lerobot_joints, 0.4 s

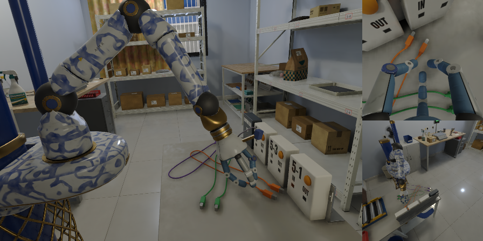R joints -12 45 -23 109 -130 -2 -86, 603 -119 840, 43 -26 -87, -78 -59 -20, 24, tips 0 -20 147, 17 10 146, -17 10 146. Torso joints 539. Base. Camera 409 -656 1224, 2 95 -32, 100 -5 -8
{"j1.pos": -11.7, "j2.pos": 44.7, "j3.pos": -23.4, "j4.pos": 109.5, "j5.pos": -129.6, "j6.pos": -2.4, "j7.pos": -86.0, "grip.pos": 17, "thumb_x.pos": 0.0, "thumb_y.pos": -20.2, "thumb_z.pos": 146.6, "index_x.pos": 17.0, "index_y.pos": 9.9, "index_z.pos": 146.4, "middle_x.pos": -17.0, "middle_y.pos": 9.9, "middle_z.pos": 146.4, "t1.pos": 538.5, "forward.pos": 0.0, "left.pos": 0.0, "turn_left.pos": 0.0}

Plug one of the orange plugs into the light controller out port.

{"j1.pos": -12.7, "j2.pos": 46.2, "j3.pos": -26.9, "j4.pos": 106.6, "j5.pos": -129.5, "j6.pos": -6.1, "j7.pos": -85.3, "grip.pos": 17, "thumb_x.pos": 0.0, "thumb_y.pos": -19.6, "thumb_z.pos": 146.0, "index_x.pos": 17.3, "index_y.pos": 10.2, "index_z.pos": 146.2, "middle_x.pos": -17.3, "middle_y.pos": 10.3, "middle_z.pos": 146.2, "t1.pos": 538.5, "forward.pos": 0.0, "left.pos": -0.1, "turn_left.pos": 0.0}
